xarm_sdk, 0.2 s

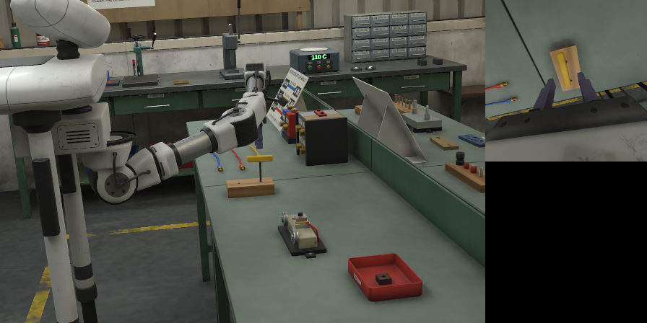R 666 457 164, 0 -1 -100, -5 -100 1, 44. Base. Camera 387 -1581 675, 11 96 -27, 99 -12 -5
arm.set_servo_cartesian([665.8, 457.2, 164.5, 179.4, 0.1, -2.9])
arm.set_gripper_position(338)
base.move(0.0, 0.0, 0.0)

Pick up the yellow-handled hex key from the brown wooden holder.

arm.set_servo_cartesian([666.5, 457.8, 151.5, 179.4, 0.1, -2.9])
arm.set_gripper_position(284)
base.move(-0.2, -0.1, 0.0)
